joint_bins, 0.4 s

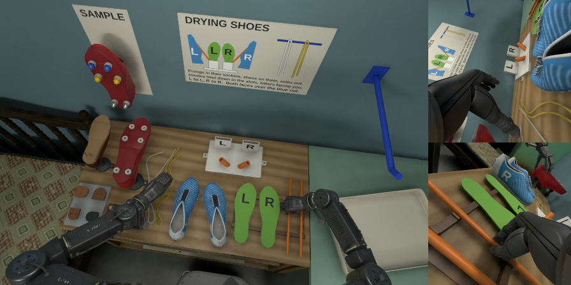R joints 42 54 -57 82 102 -70 -80, 470 -261 783, -2 -1 -100, -5 100 0, 7, tips 13 26 105, 18 45 106, 3 46 104, -11 43 103, -24 42 92. L joints 22 83 -53 127 -13 -21 51, 475 272 902, 63 9 -77, -56 74 -37, 81, tips 13 10 103, 18 -89 104, 3 -89 105, -11 -90 102, -24 -88 86. Torso joints 710. Base. Camera 141 18 1953, 47 6 -88, 14 -99 1

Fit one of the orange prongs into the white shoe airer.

130 131 129 134 128 126 133 0 128 128 128 128 128 128 128 129 129 128 128 128 128 128 128 128 128 128 128 128 128 128 255 128 128 128 128 128 128 128 128 128 128 128 128 128 128 128 128 128 128 128
